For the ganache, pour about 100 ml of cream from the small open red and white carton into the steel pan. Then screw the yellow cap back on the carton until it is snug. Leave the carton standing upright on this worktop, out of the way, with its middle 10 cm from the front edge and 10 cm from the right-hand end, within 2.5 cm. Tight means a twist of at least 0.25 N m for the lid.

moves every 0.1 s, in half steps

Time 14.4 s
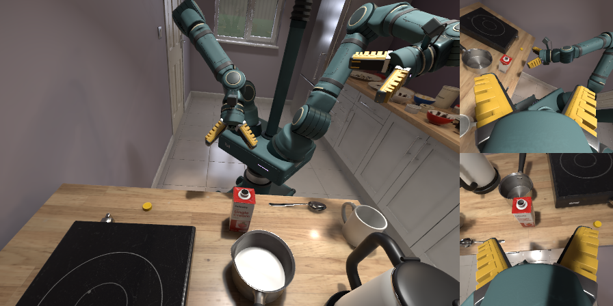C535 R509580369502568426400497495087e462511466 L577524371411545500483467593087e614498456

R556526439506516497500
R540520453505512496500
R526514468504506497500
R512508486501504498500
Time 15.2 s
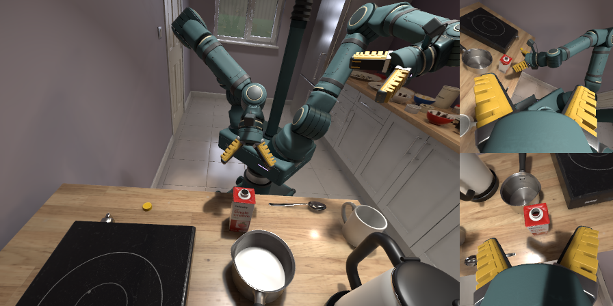C535 R519585358497571429400500504087e466517448 L577524371411545500483467593087e614498456

R499506497496500500500
R498516495491500500500
R498534490487500500500
R498546486479500501500
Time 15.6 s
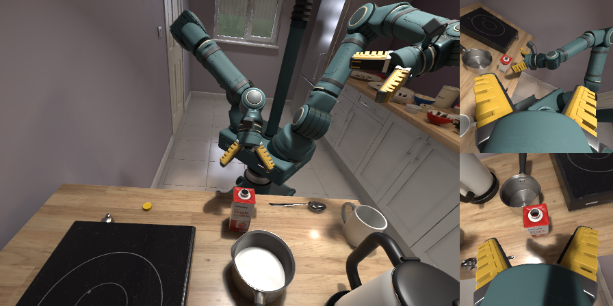C535 R518588357497567426400500504087e465519446 L577524371411545500483467593087e614498456

R498560481472498501500
R499566477468498501500
R499568472464500499500
R499564468464500499493
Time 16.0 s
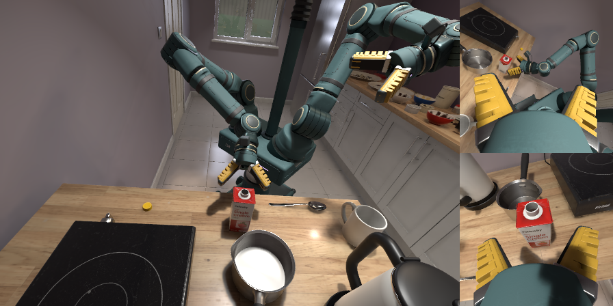C535 R518602352497549413400500504087e458536436 L577524371411545500483467593087e614498456

R501554464470498502500
R499544463476500503489
R500532466484500501500
R500522470489500499493
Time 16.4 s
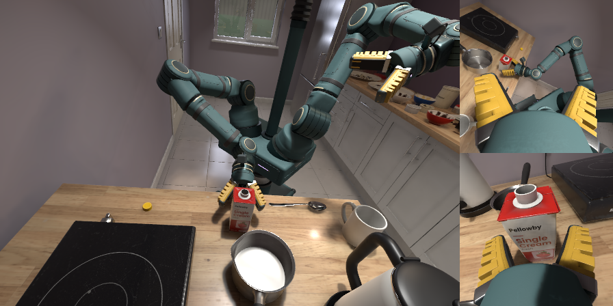C535 R518611345497533406400500503077e456553428 L577524371411545500483467593087e614498456

R499512479
R499506488
R501502494
hold
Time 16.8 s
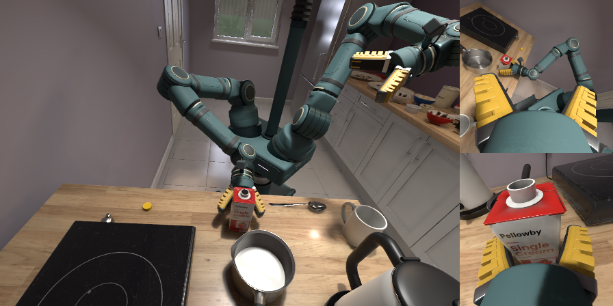C535 R518613342497531405400500503076e456557426 L577524371411545500483467593087e614498456

hold
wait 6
R500500500500500500475
hold
hold
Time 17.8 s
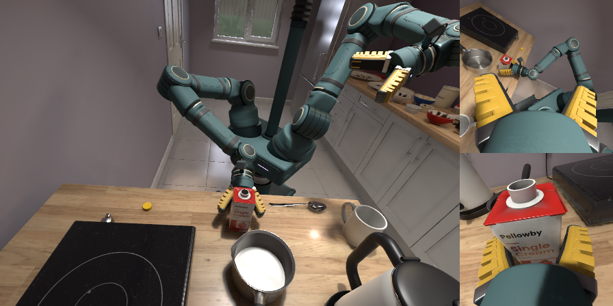C535 R518613342497531405400500503072e456556426 L577524371411545500483467593087e614498456

hold
hold
hold
hold
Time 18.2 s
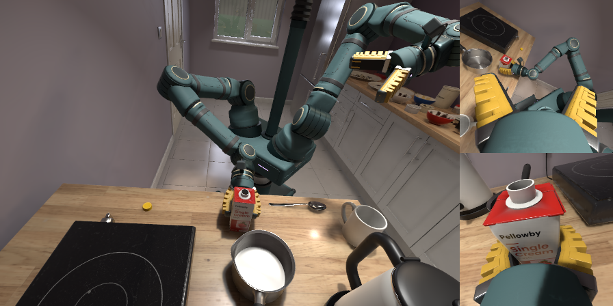C535 R518613342497531405400500503053e456556426 L577524371411545500483467593087e614498456

hold
R500500500500500500490
hold
hold
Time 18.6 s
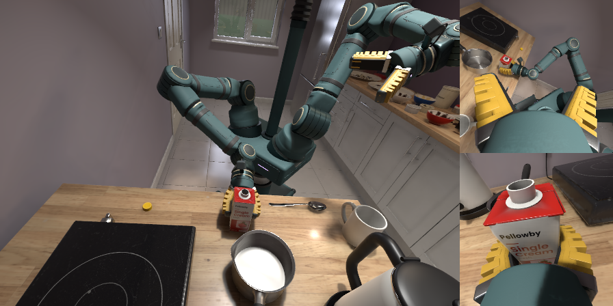C535 R518613342497531405400500503053e456556426 L577524371411545500483467593087e614498456

hold
hold
hold
R500496500
R500488500
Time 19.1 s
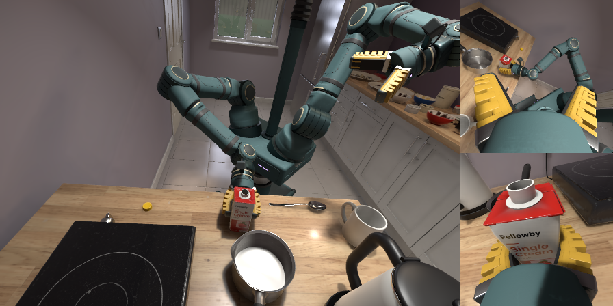C535 R518613342497531405400500503053e456556426 L577524371411545500483467593087e614498456

R500474500
R500456500
R499442497
R497430489
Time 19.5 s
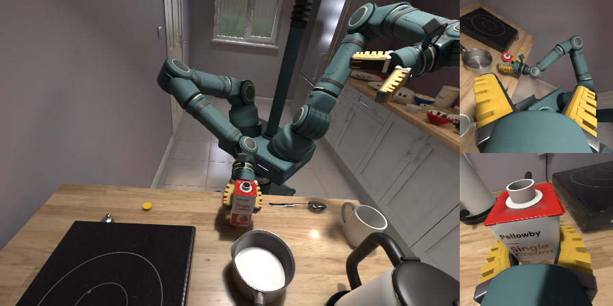C535 R518605342497531405400500503053e457550428 L577524371411545500483467593087e614498456

R492430480499502502500
R489438474499504502500
R487454473500506500500
R490470477
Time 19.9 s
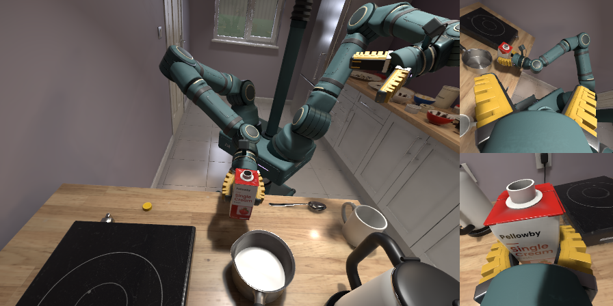C535 R516593337494531405400500506053e459542431 L577524371411545500483467593087e614498456

R492484485
R497494494
hold
R500498500500502500500
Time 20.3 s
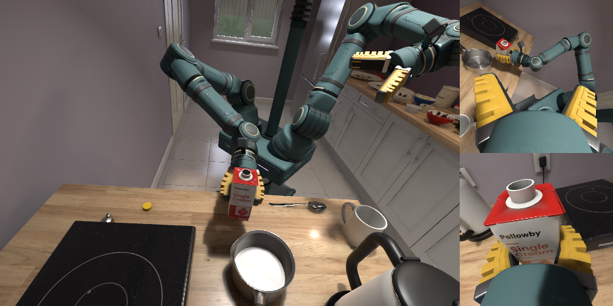C535 R515591335494531405400500506053e459541431 L577524371411545500483467593087e614498456

hold
hold
hold
hold
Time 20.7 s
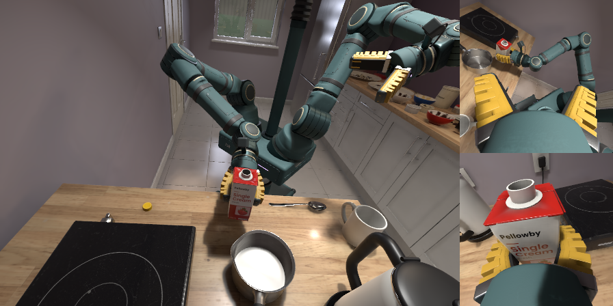C535 R515590335493531405400500507053e460540431 L577524371411545500483467593087e614498456

R500500500
hold
hold
R497500496500500504500
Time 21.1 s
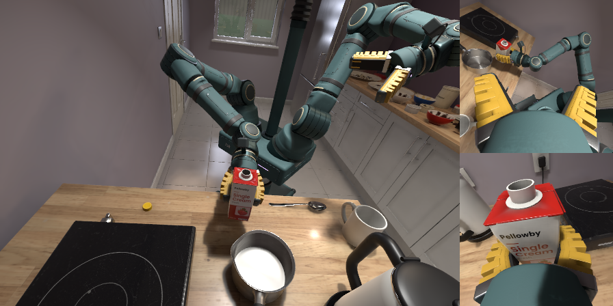C535 R515590335493531405400500507053e460541431 L577524371411545500483467593087e614498456

R495500493500500509500
R494500486501502516500
R491502478504504522500
R488502471505504530500
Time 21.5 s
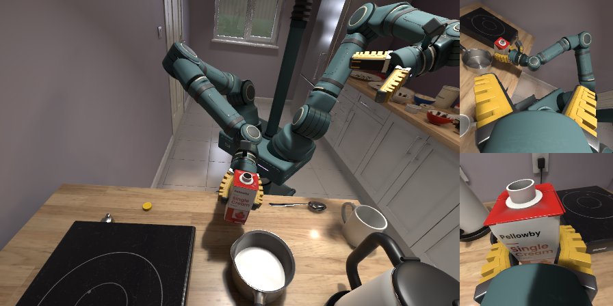C535 R513591332489531406401489508053e463539429 L577524371411545500483467593087e614498456

R485502468505504534500
R483502467503506538500
R484502465505506539500
R484502465505506539500
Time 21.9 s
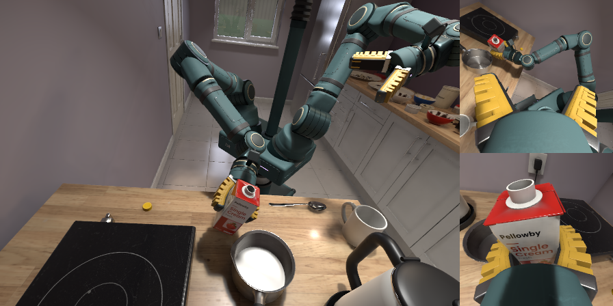C535 R510592324477530407408463511053e471537424 L577524371411545500483467593087e614498456

R484502465504506536500
R483504467504506536500
R485504468506504537500
R485502472505504539500
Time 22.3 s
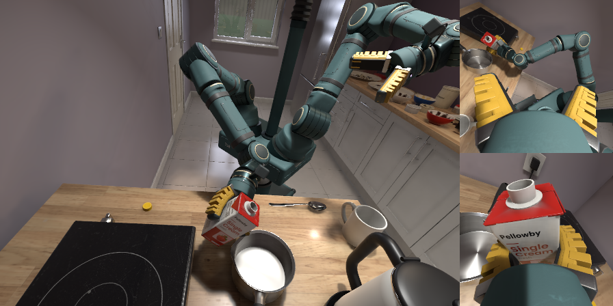C535 R507593317466525409421440512053e478537419 L577524371411545500483467593087e614498456

R484502478506504537500
R487506486506502537500
R488506494506502537500
R489504499506500532500
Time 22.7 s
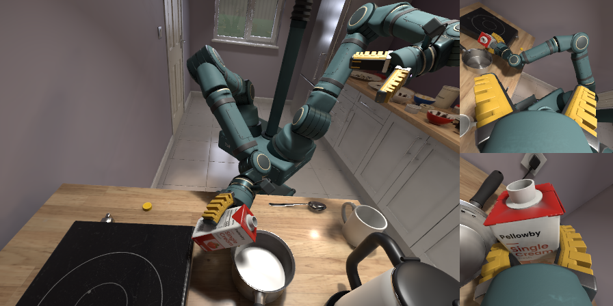C535 R504594314459519411440420511053e484537415 L577524371411545500483467593087e614498456

R490502502504500527500
R493502501503500520500
R496502500503500513500
hold
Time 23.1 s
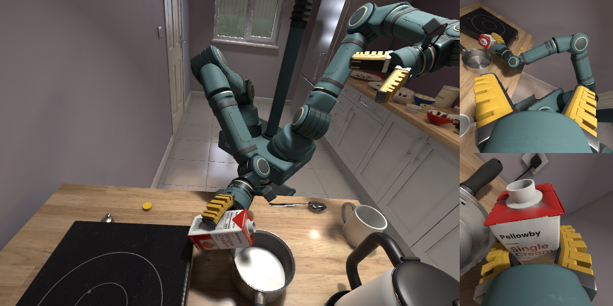C535 R502594314456515411453412508053e487537414 L577524371411545500483467593087e614498456

hold
hold
hold
hold
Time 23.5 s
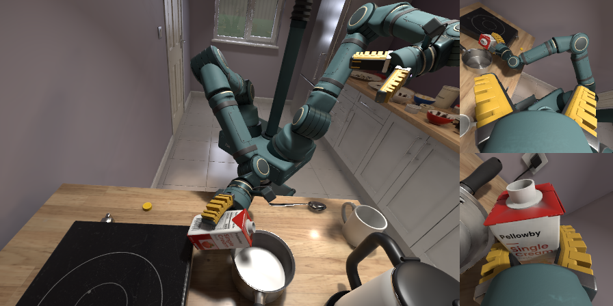C535 R502594314456515411454412508053e487537414 L577524371411545500483467593087e614498456

hold
hold
hold
hold
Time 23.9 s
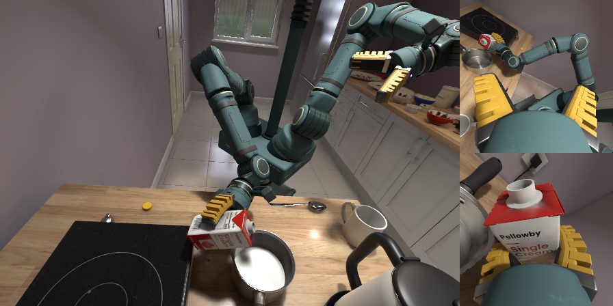C535 R502594314456515411453412508053e487537414 L577524371411545500483467593087e614498456

hold
hold
hold
R499500502500500504500
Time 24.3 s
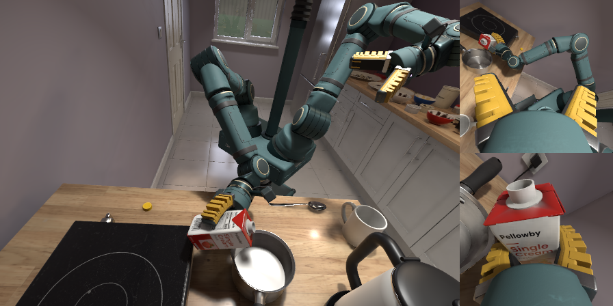C535 R502594314456515411453412508053e487537414 L577524371411545500483467593087e614498456

R499500502502500510500
R497500501502500517500
R497500501503500524500
R497504501505500530500
